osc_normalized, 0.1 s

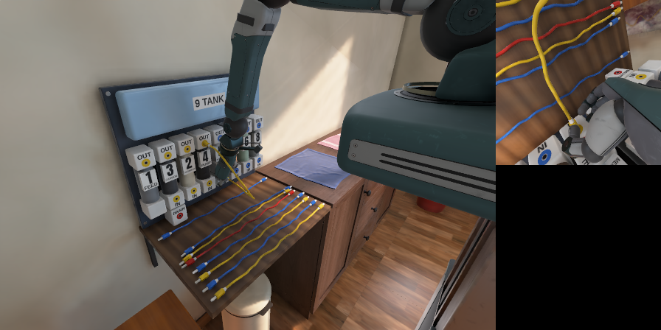R 608 0 127, 46 -56 -69, 3 78 -62, 11, tips 17 28 106, 17 66 108, 6 44 74. Camera 13 476 550, 64 -62 -45, -70 -71 -2

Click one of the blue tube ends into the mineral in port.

[-0.063, -0.100, 0.040, 0.047, -0.037, -0.164, 0.77, 0.000, 0.000, 0.000, 0.000, 0.000, 0.000, 0.000, 0.000, 0.000]
